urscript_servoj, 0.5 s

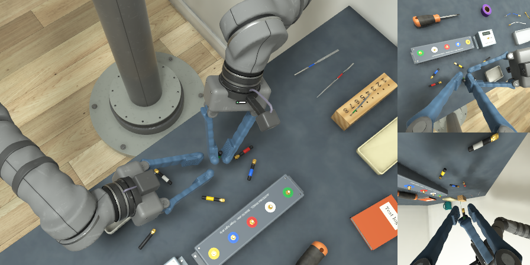R joints 48 26 -38 67 132 -92 133, 620 -67 118, -2 89 -45, -100 -3 -1, 22. L joints 62 18 -59 91 86 -98 74, 622 -26 148, 32 -36 -88, -33 -91 25, 6. Camera 801 -167 821, -33 18 -93, 48 88 0
servoj([0.8338, 0.4553, -0.6703, 1.1757, 2.3005, -1.5983, 2.3139]) # right
rq_move(210) # right
servoj([1.0886, 0.3095, -1.0274, 1.5899, 1.5034, -1.7187, 1.2874]) # left
rq_move(242) # left

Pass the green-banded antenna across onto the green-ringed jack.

servoj([1.1595, 0.3657, -0.9038, 0.9095, 2.4101, -2.1196, 2.3178]) # right
servoj([1.1846, 0.2847, -1.0542, 1.3418, 1.4871, -1.7902, 1.2975]) # left
rq_move(255) # left
